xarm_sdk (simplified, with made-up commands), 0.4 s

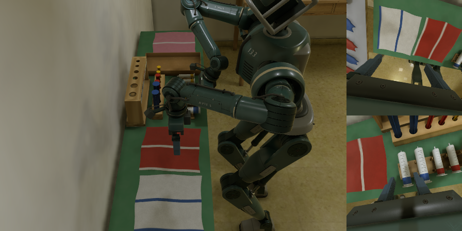R 330 -53 115, 48 1 -88, 1 -100 0, 47. L 394 367 302, 0 0 -100, 0 -100 0, 110. Base. Camera 346 1184 1195, 5 -72 -69, -100 -3 -4
right.set_servo_cartesian([330.5, -52.8, 115.4, -179.8, -28.9, 0.6])
right.set_gripper_position(366)
left.set_servo_cartesian([394.1, 367.4, 301.5, -180.0, 0.0, 0.0])
left.set_gripper_position(850)
base.move(0.0, 0.0, 0.0)

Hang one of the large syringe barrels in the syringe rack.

right.set_servo_cartesian([326.5, -53.2, 77.3, -179.8, -29.2, 0.7])
left.set_servo_cartesian([394.2, 367.4, 301.4, -180.0, 0.0, 0.0])
